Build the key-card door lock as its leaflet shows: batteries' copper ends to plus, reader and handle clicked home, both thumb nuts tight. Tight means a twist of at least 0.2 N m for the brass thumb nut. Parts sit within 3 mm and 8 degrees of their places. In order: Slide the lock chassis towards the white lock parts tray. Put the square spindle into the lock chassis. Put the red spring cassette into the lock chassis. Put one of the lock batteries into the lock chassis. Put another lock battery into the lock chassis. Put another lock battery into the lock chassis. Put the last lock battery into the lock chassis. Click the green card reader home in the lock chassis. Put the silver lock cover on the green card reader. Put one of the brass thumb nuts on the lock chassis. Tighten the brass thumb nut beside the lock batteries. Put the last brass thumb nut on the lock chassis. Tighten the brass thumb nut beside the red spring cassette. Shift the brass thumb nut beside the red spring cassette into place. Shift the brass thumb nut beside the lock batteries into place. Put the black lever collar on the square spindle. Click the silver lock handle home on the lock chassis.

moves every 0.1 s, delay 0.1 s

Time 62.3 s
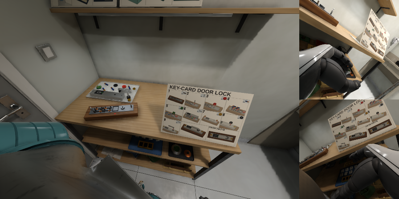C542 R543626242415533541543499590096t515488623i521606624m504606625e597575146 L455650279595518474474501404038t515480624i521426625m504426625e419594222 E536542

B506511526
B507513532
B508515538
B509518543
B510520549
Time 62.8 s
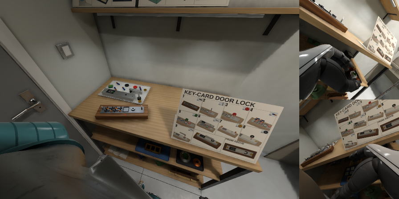C542 R543626242415533541543499590096t515488623i521606624m504606625e597575145 L455650279595518474474501403038t515480624i521426625m504426625e419594222 E536542

B511522555
B513525560
B514527564
B514528568
B514529571
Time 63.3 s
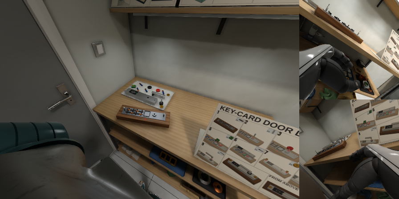C542 R543626242415533541543499590096t515488623i521606624m504606625e596575141 L455650279595518474474500403038t515480624i521426625m504426625e420594222 E536542

B515531574
B515532578
B516533580
B516534582
B516535583
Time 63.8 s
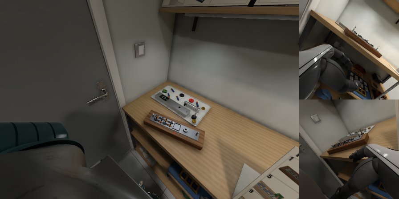C542 R543626242415533541543499590096t515488623i521606624m504606625e597575145 L455650279595518474474501403038t515480624i521426625m504426625e419594222 E536542

B516535584
B517535584
B517535584
B517534583
B516534582
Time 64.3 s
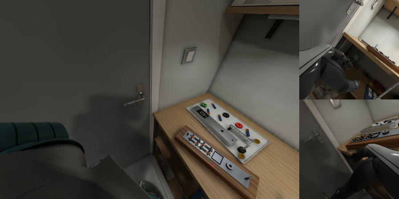C542 R543626242415533541543499590096t515488623i521606624m504606625e597575145 L455650279595518474474500403038t515480624i521426625m504426625e419594222 E536542

B516533580
B515532578
B515531575
B514530572
B514528568
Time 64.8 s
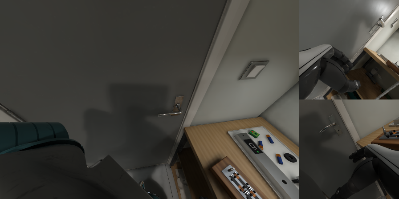C542 R543626242415533541543499590096t515488623i521606624m504606625e597575145 L455650279595518474474500403038t515480624i521426625m504426625e419594222 E536542

B513526564
B512524559
B511522554
B511520549
B510518544
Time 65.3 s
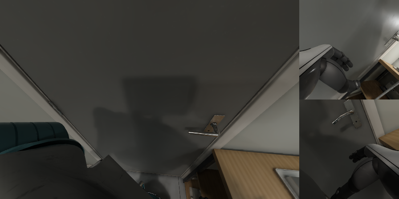C542 R543626242415533541543499590096t515488623i521606624m504606625e597575145 L455650279595517474474500403038t515480624i521426625m504426625e419594222 E536542

B508515538
B506513532
B505510525
B504508519
B503505512
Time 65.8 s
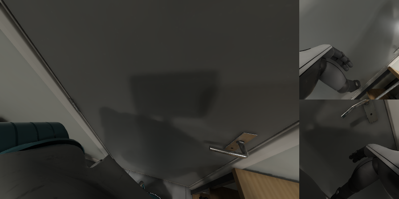C542 R543626242415533541543499590096t515488623i521606624m504606625e597575145 L455650279595517474474500403038t515480624i521426625m504426625e419594222 E536542

B502502506
hold
hold
hold
hold
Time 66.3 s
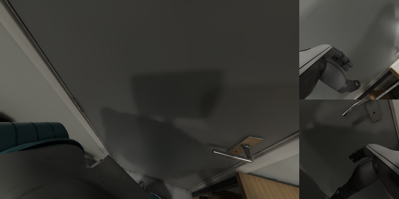C542 R543626242415533541543499590096t515488623i521606624m504606625e597575145 L455650279595517474474500404038t515480624i521426625m504426625e419594222 E536542

E498500
E485499
E463499
E435499
E406499
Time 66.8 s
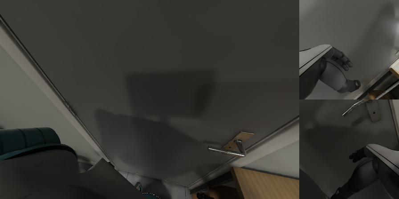C542 R541626248410533530531499595096t515488623i521606624m504606625e607575158 L449650273598517487486500401038t515480624i521426625m504426625e421594211 E528542

E380498
E359498
E344498
E334498
E331498
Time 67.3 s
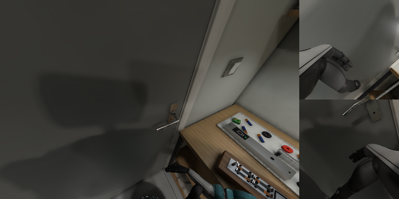C541 R517627269414533460457499590096t515488623i521606624m504606625e627575250 L433650225580517557558500419038t515480624i521426625m504426625e455595161 E485541

E334498
E343498
E358498
E379498
E405499
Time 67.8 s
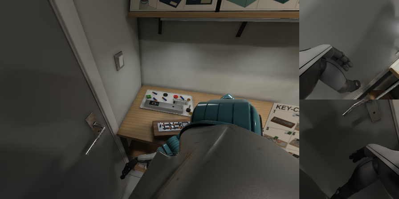C540 R482627267472533410404499529096t515488623i521606624m504606625e570575335 L458650175512517598599500488038t515480624i521426625m504426625e520595148 E438541

E434499
hold
hold
hold
hold
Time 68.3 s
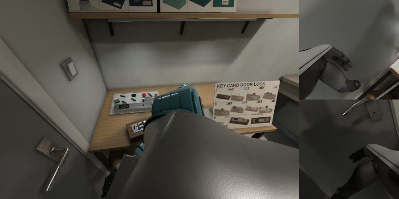C540 R474627262493533406400499507096t515488623i521606624m504606625e544575348 L471651167489517598599500511038t515480624i521426625m504426625e538595155 E424540

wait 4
Ri499500500m500490500
Ri497500500m500466493
Ri495500500m501445471
Ri495500500m502449457
Rm502470460
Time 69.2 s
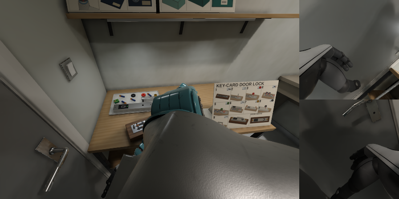C540 R474627262493533406400499507074t515488623i516605624m505548592e544575348 L472651167489517598599500511038t515480624i521426625m504426625e538595155 E424540

hold
hold
Rm500500494
hold
hold
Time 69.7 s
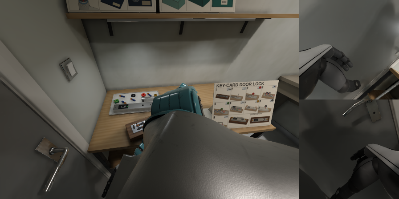C540 R474627262493533406400499507072t515488623i515605624m506544575e544575348 L472651167489517598599500511038t515480624i521426625m504426625e538595155 E424540

hold
hold
R485503514503505495500t500502501i500492502
R470506528507511490500t500507502i500487502
R462506538509515487500t500512501i500484501
R462504543509516485500t500512501i500488500
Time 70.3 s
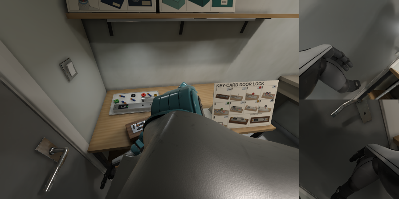C540 R463629272486542410402509520060t515493624i515593626m506544574e544574348 L472651167489518598599500511038t515480624i521426625m504426625e538595155 E424540

R465500547508517483500t500510500i500490500
R469496551507518483500i500488500
R475490553506518483500t500504498i500488500e492481512
R481486554506517483500t500508499i500489500e487469518
R489482549505515484500t500511500i500488500e487460519
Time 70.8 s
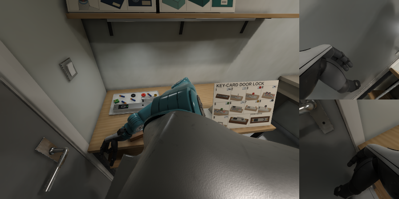C540 R448627299476558422420533550039t515506624i515576626m506544574e540566354 L472651167489517598599500511038t515480624i521426625m504426625e538595155 E424540

R495480543504512486500t500512500i500495500e491461514
R499479539504510489500t500511500i500494500e504477504
R503476539504509490500t500510500e521497494
R509473541503509490500t500510500e527508488
R515469543503508492500t500506499i500491498e530518482
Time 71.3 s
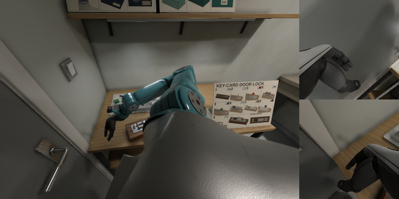C540 R448615321475568431439545566019t515522624i516568626m506544574e545557355 L472651167489517598599501511038t515480624i521426625m504426625e538595155 E424540

R521467544503506493500t500501500i500499500e529518481
R526466544503505495500t500502500e527517480
R530468543503504498500t501511498i501491498m500500499e523519478
R534471541502504501500t500501500i499502500m500500501e524520475
R539475540502503502500t500500501
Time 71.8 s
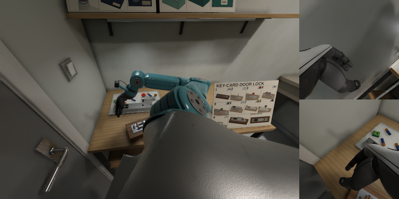C540 R461598343473573437449545574006t516531623i516560624m506544574e559567344 L472651167489517598599500511038t515480624i521426625m504426625e538595155 E424540

R543480539502502505500t499496501i499507501m500500501
R547485537502502507500
R550493535503503510500
R552500534504503512500
R553510532505505514500
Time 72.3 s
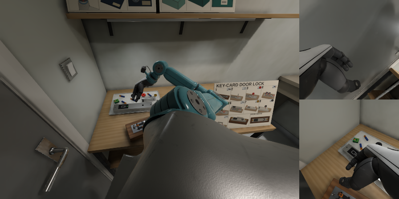C540 R485592362459570442447533578014t515527624i515567625m506544575e570575327 L472651167489517598599501511038t515480624i521426625m504426625e538595155 E424540

R551518530506506515500
R548525530507509514500
R544530531507511513500
R541533532508514510500
R538534534508516507500
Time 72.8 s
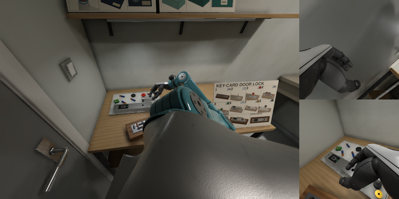C540 R508604380434563460456511589014t515527624i515567625m506544575e570588310 L472651167489518598599500511038t515480624i521426625m504426625e538595155 E424540

R535533536507518504500
R534530537507518501500
R531525533506517499500
R526519527505514498500
R516511516503509498500
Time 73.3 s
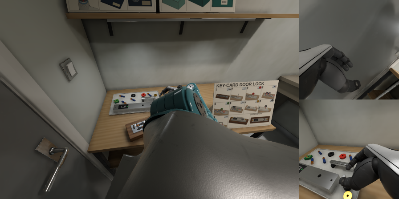C540 R526619399424564489485499599014t515527624i515567625m506544575e565594309 L472651167489517598599500511038t515480624i521426625m504426625e538595155 E424540

hold
hold
hold
hold
R490506499499499500500
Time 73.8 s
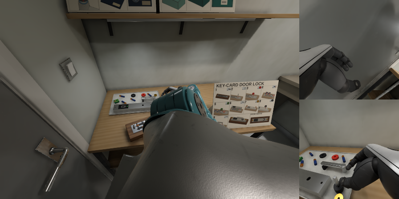C540 R526620399424564491487499599014t515527624i515567625m506544575e565594309 L472651167489517598599500511038t515480624i521426625m504426625e538595155 E424540

R481512498498499500500
R480515498
R484515498
R488515498
R490514498
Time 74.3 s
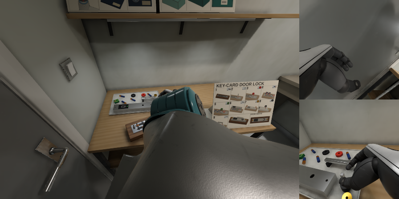C540 R518627398424564489486500599014t515527624i515567625m506544575e561598308 L472651167489517598599500511038t515480624i521426625m504426625e538595155 E424540

R494509499
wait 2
R500500500
hold
Rt500506500i500495500
hold
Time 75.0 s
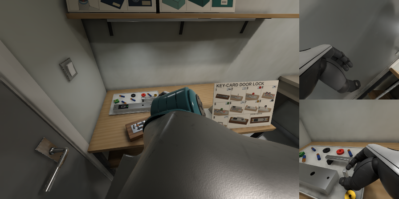C540 R516629398424564489486500599013t515527624i515566625m506544575e560599308 L472651167489517598599500511038t515480624i521426625m504426625e538595155 E424540

hold
Rt500505500i500495500
Rt500504500i500495500
Rt500504500i501495500
Rt500504500i501495500
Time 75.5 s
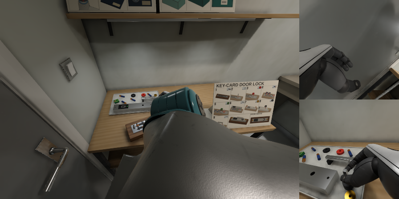C540 R516629398424564489486500599001t515535624i516558626m506544575e560599308 L472651167489517598599500511038t515480624i521426625m504426625e538595155 E424540

Rt500505500i501495500
Rt500503499i500497499m500500499
Rt501507497i501492497m500500497
Rt501512495i502488495
Rt501513495i502488495m500500497
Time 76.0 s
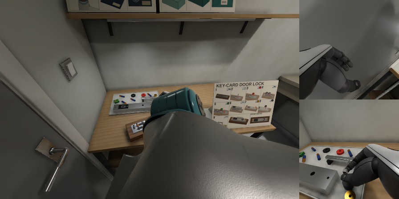C540 R516629398424564489486500599000t515537624i516556625m506544572e560599308 L472651167489518598599500511038t515480624i521426625m504426625e538595155 E424540

R500497500t501513496i502488495m500500497
R500491500m500500497
R500483498500499500500m500500497
R501475495500498500500m500500497
R503468487500496500500
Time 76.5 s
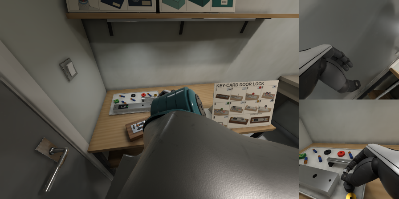C540 R517623397424564488485500599000t515537624i516556625m506544568e562597307 L472651167489518598599500511038t515480624i521426625m504426625e538595155 E424540

R506463474500493500500t502513496m500500497
R509466460500490500500
R512476451500488500500
R513488447500488500500m500500497
R513500446499488501500
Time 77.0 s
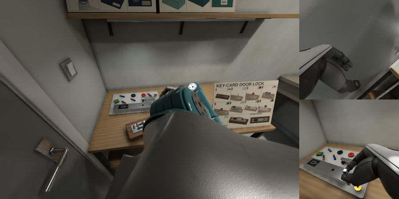C540 R522609376428565476469500595000t515537624i516556625m506544565e571592295 L472651167489518598599500511038t515480624i521426625m504426625e538595155 E424540

R511509452499490501500
R509513463500492501500
R505511477500494501500
R502506489
R501502497499499500500
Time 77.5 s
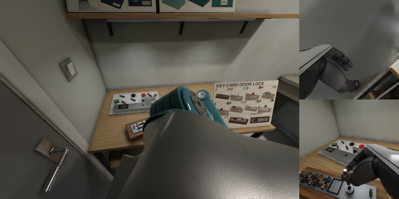C540 R526613360431564468458500591000t515537624i516556625m506544563e571592283 L472651167489518598599500511038t515480624i521426625m504426625e538595155 E424540

hold
hold
hold
R500502501499501499500
R500503501497502498500
R500504500
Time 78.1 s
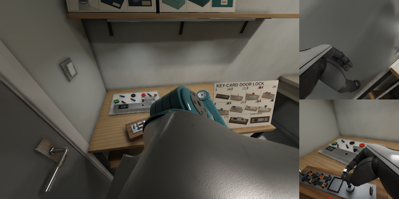C540 R526614360431564467459503591000t515537624i516556625m506544563e572592283 L472651167489517598599500511038t515480624i521426625m504426625e538595155 E424540

R500505500
R500505500
R500505500
R500505500
R500505500
